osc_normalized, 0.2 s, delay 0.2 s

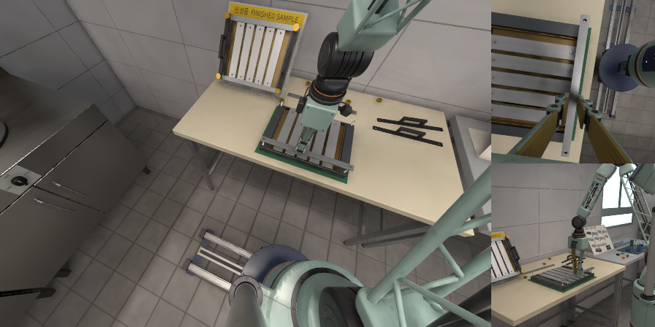R 490 193 95, 0 1 -100, -100 0 0, 21. Base. Camera 42 236 634, 47 20 -86, 39 -92 0

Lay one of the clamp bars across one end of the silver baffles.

[-0.001, 0.000, -0.022, 0.000, 0.000, 0.000, 0.90, 0.000, 0.000, 0.000]
